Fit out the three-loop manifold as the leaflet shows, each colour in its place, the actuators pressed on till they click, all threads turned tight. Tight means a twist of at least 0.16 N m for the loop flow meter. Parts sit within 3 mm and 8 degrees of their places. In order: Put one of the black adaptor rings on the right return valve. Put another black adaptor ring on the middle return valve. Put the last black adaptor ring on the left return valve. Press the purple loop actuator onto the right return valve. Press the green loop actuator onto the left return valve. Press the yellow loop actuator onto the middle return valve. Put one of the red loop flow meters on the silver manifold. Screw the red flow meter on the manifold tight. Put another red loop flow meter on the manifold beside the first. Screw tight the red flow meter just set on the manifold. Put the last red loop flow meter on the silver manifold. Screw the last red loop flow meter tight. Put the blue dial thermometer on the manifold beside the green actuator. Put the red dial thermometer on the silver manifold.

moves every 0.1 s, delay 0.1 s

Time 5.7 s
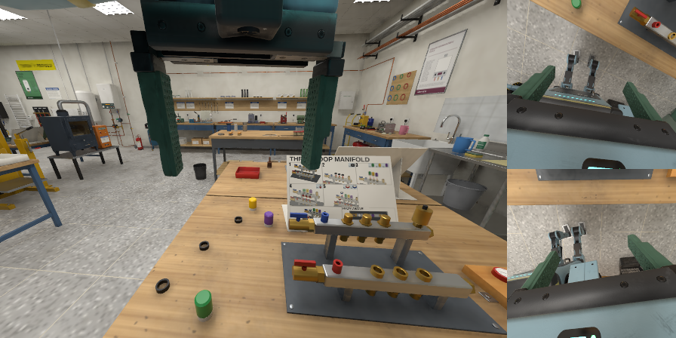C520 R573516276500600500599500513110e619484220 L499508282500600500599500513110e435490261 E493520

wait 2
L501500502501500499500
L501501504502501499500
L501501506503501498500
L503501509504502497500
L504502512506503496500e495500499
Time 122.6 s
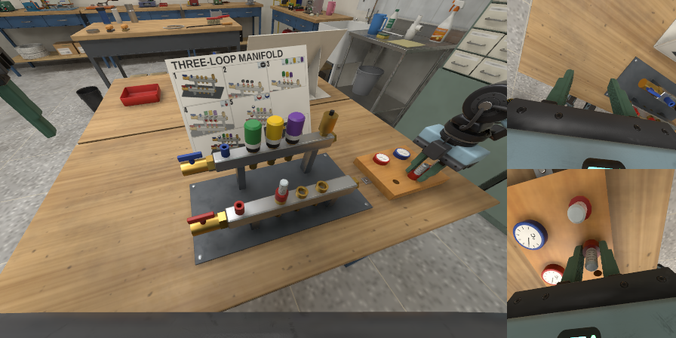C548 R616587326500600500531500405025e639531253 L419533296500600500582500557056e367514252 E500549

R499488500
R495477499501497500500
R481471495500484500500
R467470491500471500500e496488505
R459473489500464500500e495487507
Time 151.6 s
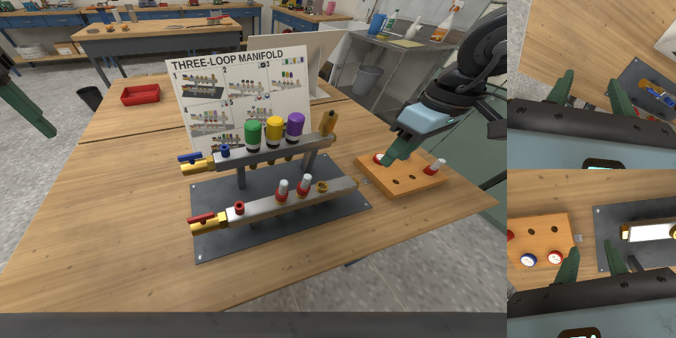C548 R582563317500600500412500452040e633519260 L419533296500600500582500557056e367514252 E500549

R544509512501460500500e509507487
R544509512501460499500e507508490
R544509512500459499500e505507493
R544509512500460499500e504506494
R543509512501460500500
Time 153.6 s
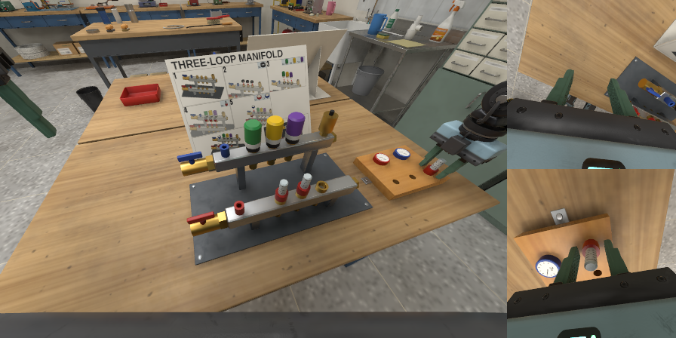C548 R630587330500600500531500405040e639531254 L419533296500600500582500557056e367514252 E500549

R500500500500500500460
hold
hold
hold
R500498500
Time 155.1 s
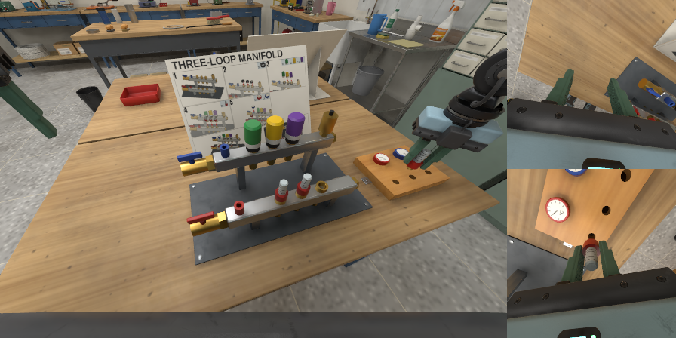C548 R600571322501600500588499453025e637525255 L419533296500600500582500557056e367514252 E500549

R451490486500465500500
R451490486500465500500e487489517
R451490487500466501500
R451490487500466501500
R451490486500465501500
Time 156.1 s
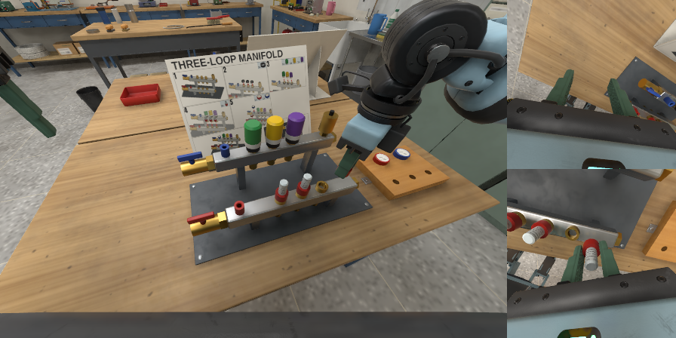C548 R547561307501600500568499574025e617516278 L419533296500600500582500557056e367514252 E500549

R489502497
hold
hold
R500500500
hold
R500503500
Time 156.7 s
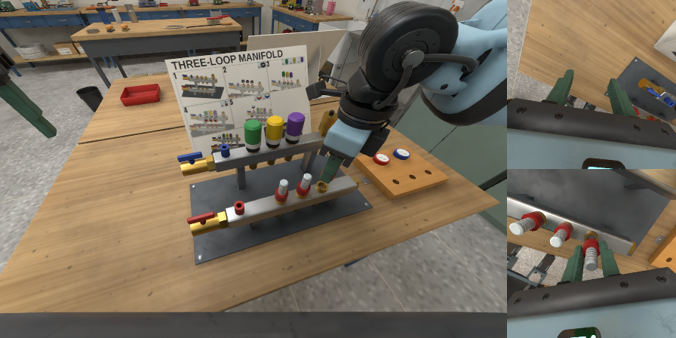C548 R540561305500600500564500577025e613516281 L419533296500600500582500557056e367514252 E500549

R500506499
R500508499
R500509500
R500509500
R500508499
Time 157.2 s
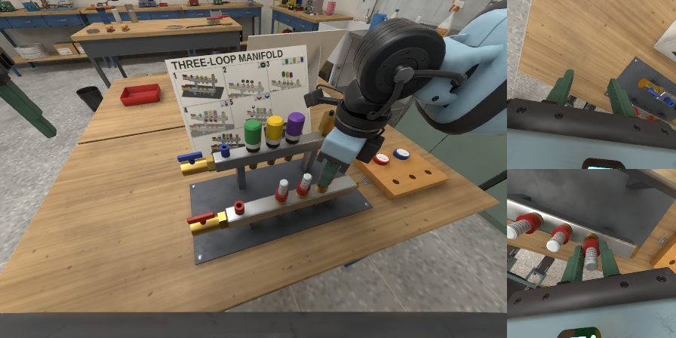C548 R540565305500600500564500577025e613517281 L419533296500600500582500557056e367514252 E500549

R500507500
R500506500
R500504500
hold
hold
R500503500499521500504e500496499
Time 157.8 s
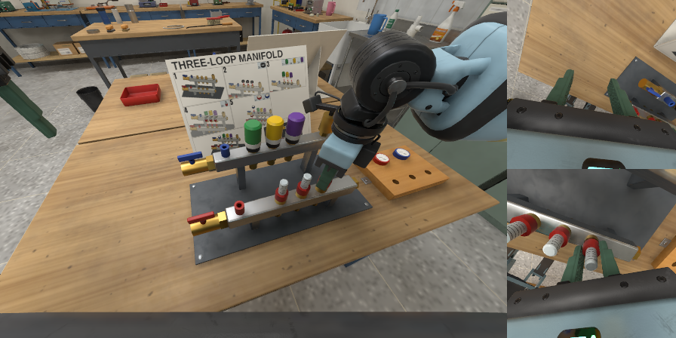C548 R540567305500600500564500577025e613519281 L419533296500600500582500557056e367514252 E500549

R500503500499543500500
R500502500499551500500e499492498
R500502500499552500500
R500502500499553500500
R501501500499552500500e500494498
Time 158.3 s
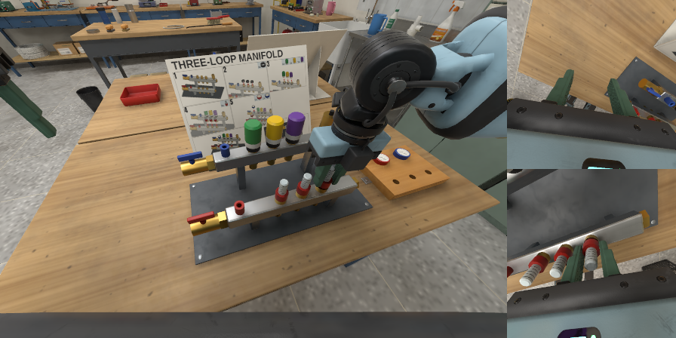C548 R540567305500600501600500507025e613515280 L419533296500600500582500557056e367514252 E500549

R501501500499552500500
R501501500499553500500e500491497
R501501500499552500500
R501501500499552500500
R501501500499553500500e500492497
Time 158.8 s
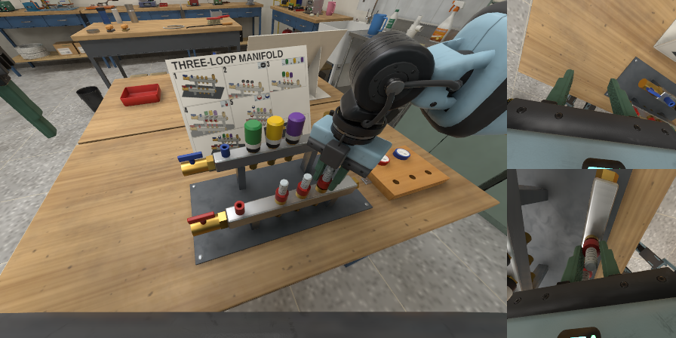C548 R540568305500600501561500421025e613511279 L419533296500600500582500557056e367514252 E500549

R501501500499552500500
R501501500499552500500e499491497
R501501499499552500500
R501501499499552500500e498491497
R501501499498552500500
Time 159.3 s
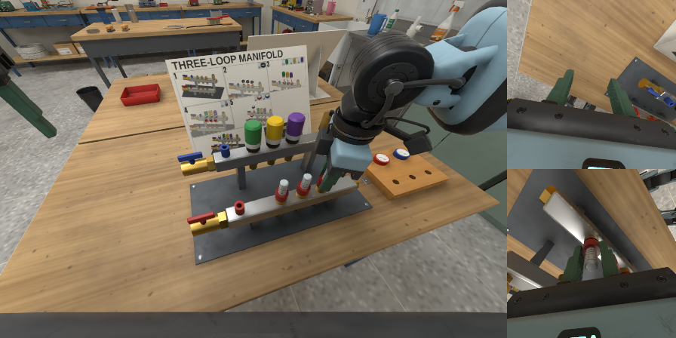C548 R540568305500600501467501406025e612507278 L419533296500600500582500557056e367514252 E500549

R501501499498552500500e497490497
R501501499498552500500
R501501499499551500500
R501501499499552500500
R501501499498552500500e500500500
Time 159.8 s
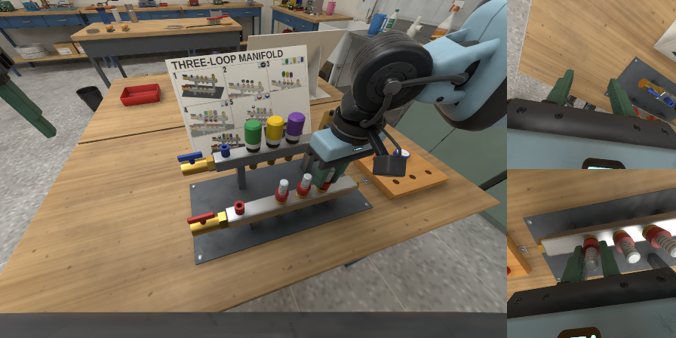C548 R540568305500600501403501475025e611502276 L419533296500600500582500557056e367514252 E500549

R501501499499552500500
R501501499499552500500e501500500
R500501499499551501500
R500501499499551500500
R500501499499552500500e500505502
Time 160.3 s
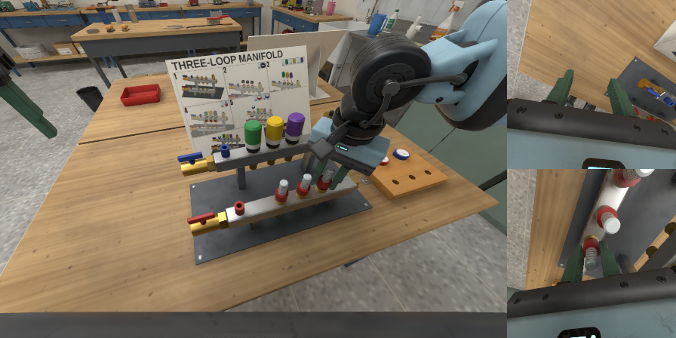C548 R540568305500600501426500567025e610501276 L419533296500600500582500557056e367514252 E500549

R500501499499552500500
R500501499499548501500
R500501499499529500500
R500501499499511500500
hold
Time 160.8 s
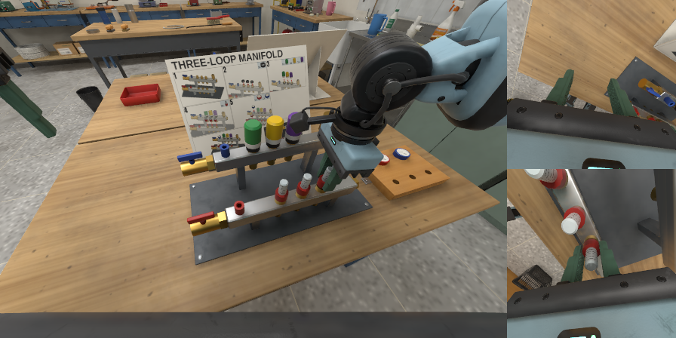C548 R540568305500600501492499600025e610500276 L419533296500600500582500557056e367514252 E500549

hold
R500501499499499500510
hold
hold
hold
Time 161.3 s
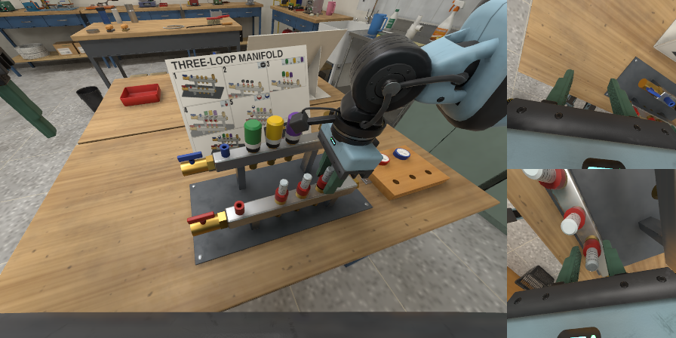C548 R540568305500600500493500600035e610500276 L419533296500600500582500557056e367514252 E500549

R500500500500496500500
R500500500500478500500
R500500500501459500500
R500500501501450501500
R500500500500449500500e503507502
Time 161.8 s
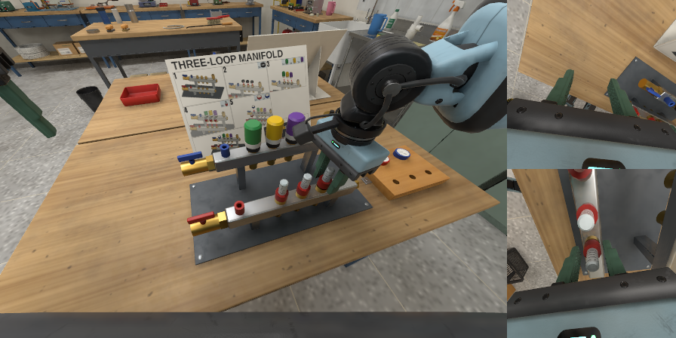C548 R540568305500600500452500588035e611502277 L419533296500600500582500557056e367514252 E500549

R500500500500449500500
R500500500501448500500
R500500501501449500500
R500500500500449500500e500507503
R500500500500448500500
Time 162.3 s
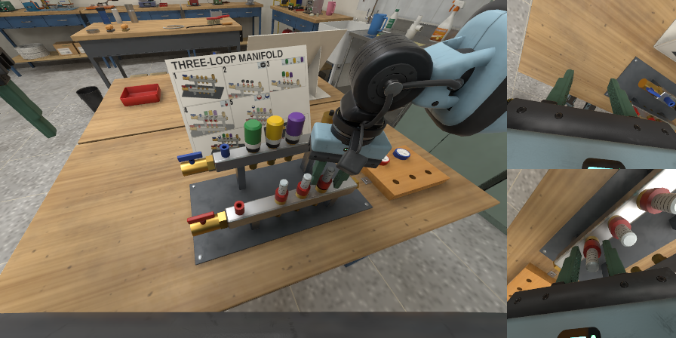C548 R540568305500600500400500510035e612508278 L419533296500600500582500557056e367514252 E500549

R500500500501448501500
R500500500501449501500e502507501
R500501500500449500500
R500500500500448500500
R500500500501449500500e501507502
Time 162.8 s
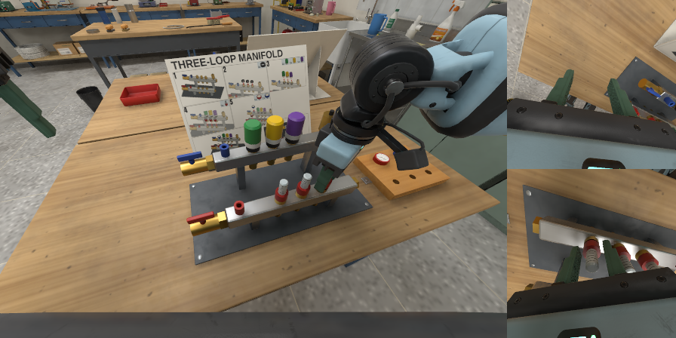C548 R540568305500600500437500422035e613512279 L419533296500600500582500557056e367514252 E500549

R500500500501449500500
R500500500500449500500
R500500500500448500500e501505501
R500500500501448500500
R500500500501449500500
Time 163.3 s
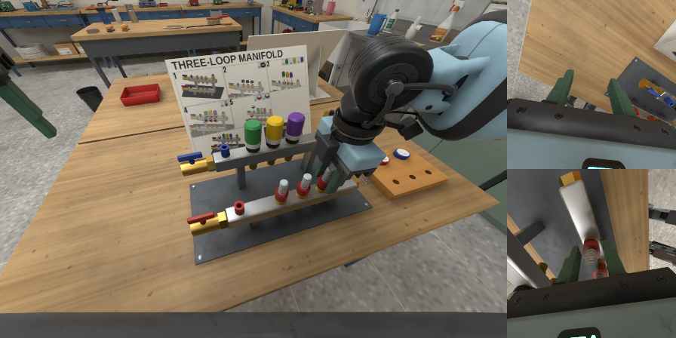C548 R540568305500600500530500405035e613516281 L419533296500600500582500557056e367514252 E500549

R500500500500449500500
R500500500500449500500e501505501
R500500500500449501500
R500501500500449500500
R500501500501452500500e498505502
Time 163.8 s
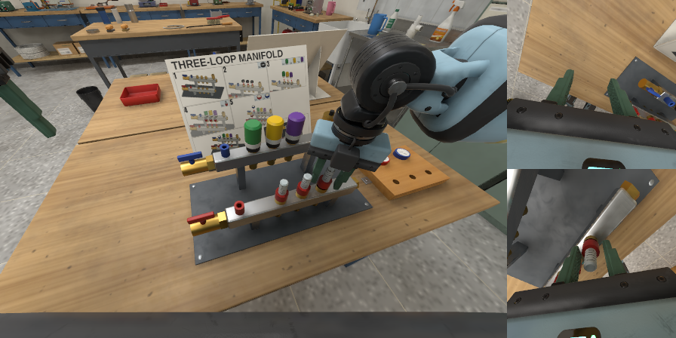C548 R540568305500600500596500471035e614520281 L419533296500600500582500557056e367514252 E500549

R500500500501470500500
hold
R500500500500499500500
hold
R500500500500500500483
hold
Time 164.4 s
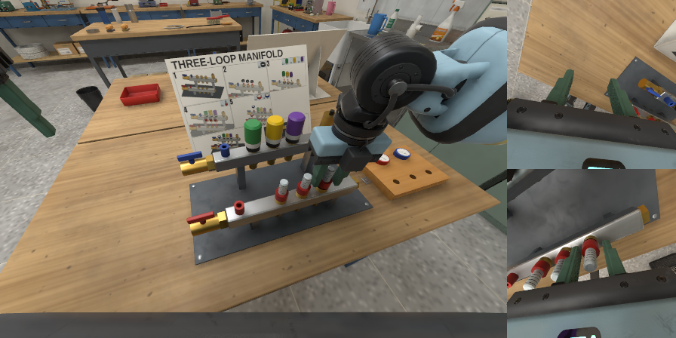C548 R540568305500600500600500507035e614521282 L419532296500600500582500557056e367514252 E500549

hold
hold
R501500500500504500500
R501500500499522500493
R501500500499541500500e499494499
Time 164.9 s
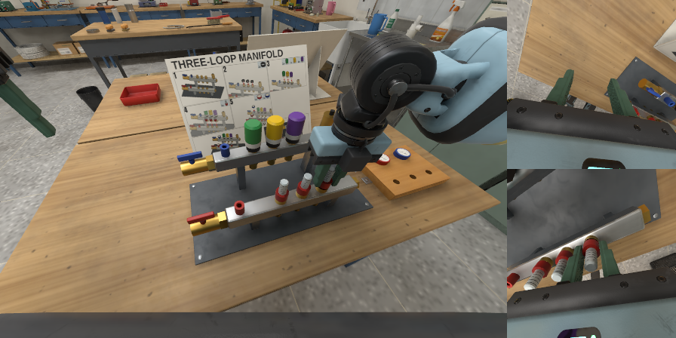C548 R540568305500600500600500505025e614521282 L419532296500600500582500557056e367514252 E500549

R501500500499550500500
R501500500499552500500
R501500500499552500500e499492498
R501500500499553500500
R501500500499552499500
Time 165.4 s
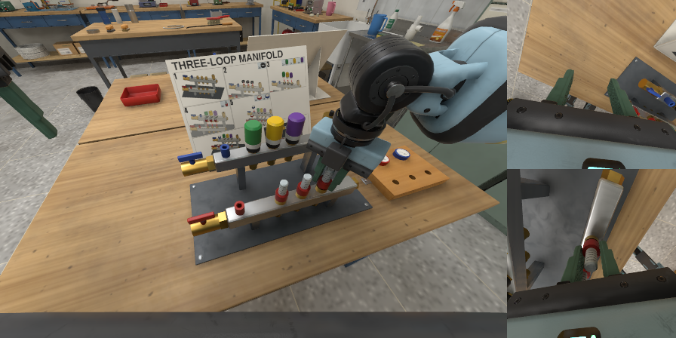C548 R540568305500600501567501426025e614518281 L419533296500600500582500557056e367514252 E500549

R501500500499552500500e499491498
R501500500499552500500
R501500499498552500500
R501500499498552500500
R501500499498552500500e498491498
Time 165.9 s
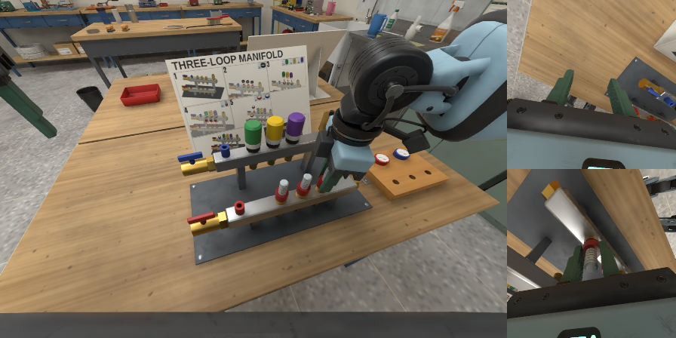C548 R540568305500600501476501403025e613515280 L419533296500600500582500557056e367514252 E500549

R501500499498551500500
R501500499498551500500
R501500499498552500500e499491497
R501500499498552500500
R501500499499552500500
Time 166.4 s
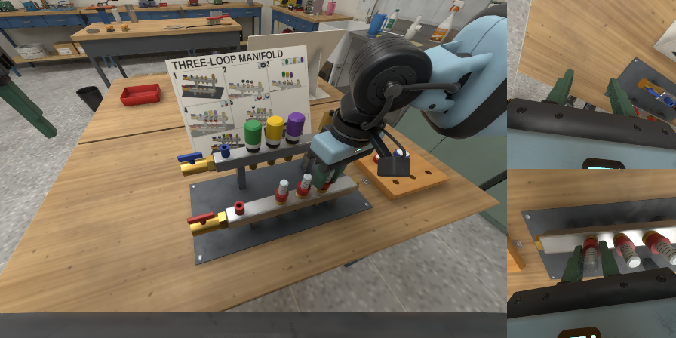C548 R540568305500600501406500466025e613510279 L419533296500600500582500557056e367514252 E500549

R501500499499551500500
R501500499499551500500e498490497
R500500499499551500500
R500500499499551500500
R500500499499552500500e499489496
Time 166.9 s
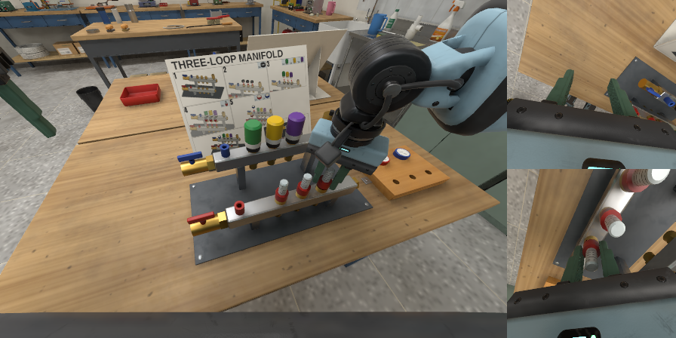C548 R540568305500600501420500559025e612506278 L419533296500600500582500557056e367514252 E500549

R500500499499551501500
R500500499499548501500
R500500499499529500500
R500500499499510500500
hold
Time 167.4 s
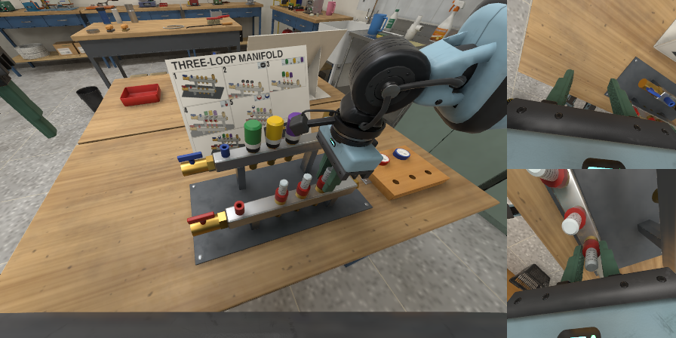C548 R540568305500600501491499600025e611501276 L419533296500600500582500557056e367514252 E500549

hold
R500500499499500500510
hold
hold
hold
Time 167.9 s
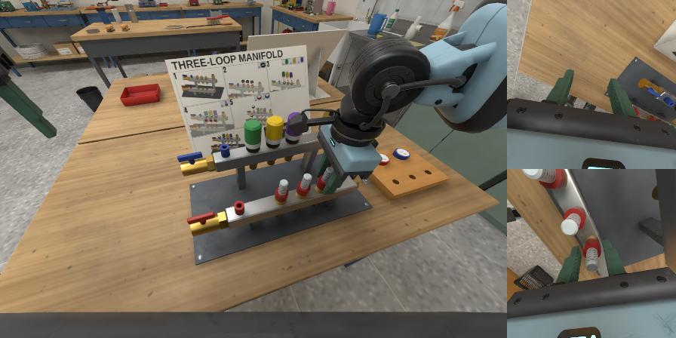C548 R540569305500600500492500600035e611501276 L419533296500600500582500557056e367514252 E500549

R500500501500488500500
R500500501500467500500e502504501
R500500500500453501500
R500500500501449501500
R500500500501449500500e503507502
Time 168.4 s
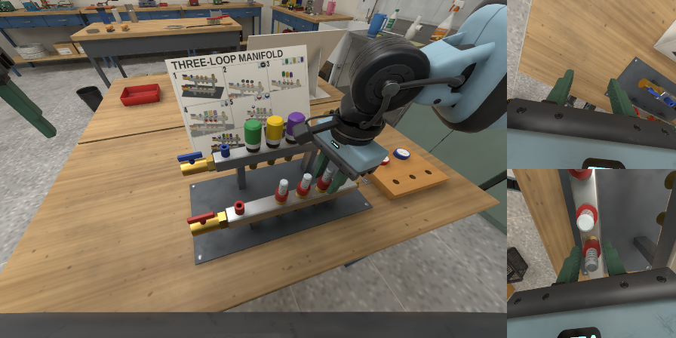C548 R540568305500600500452500588035e611503277 L419533296500600500582500557056e367514252 E500549

R500500500501449500500
R500500500501449500500
R500500500500449500500
R500500500500449500500e501506502
R500500500501449500500
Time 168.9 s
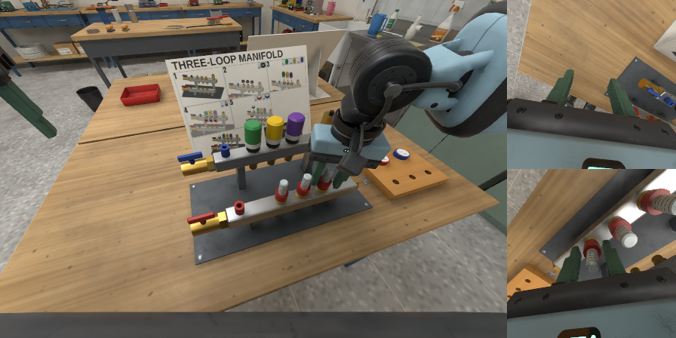C548 R540568305500600500400500509035e612509279 L419533296500600500582500557056e367514252 E500549

R500500500501448500500
R500500500500448500500
R500500500500449500500e502505501
R500500500501449501500
R500500500501449501500
